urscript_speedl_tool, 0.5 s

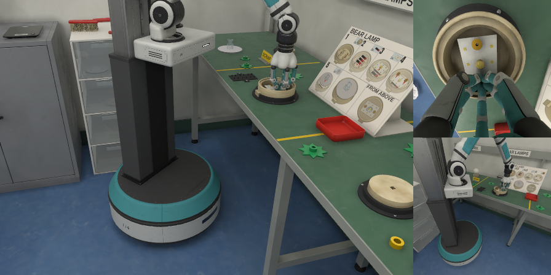R 308 536 1315, 1 100 0, 69 -1 -72, 7, tips 0 -12 147, 10 -4 147, 6 8 146, -8 10 147, -11 -3 147. Base. Camera 1387, 1 51 86, 100 -2 0

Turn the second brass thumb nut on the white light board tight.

speedl(in_tool([-0.002, 0.000, 0.001, 0.01, 0.00, 1.17]), a=5)
rq_move(242)
set_thumb([0.000, 0.000, 0.000])
set_index([0.004, -0.012, 0.003])
set_middle([-0.008, -0.007, -0.006])
set_ring([0.000, 0.000, 0.000])
set_little([0.002, -0.002, -0.002])
set_base([0.000, 0.000, 0.000])
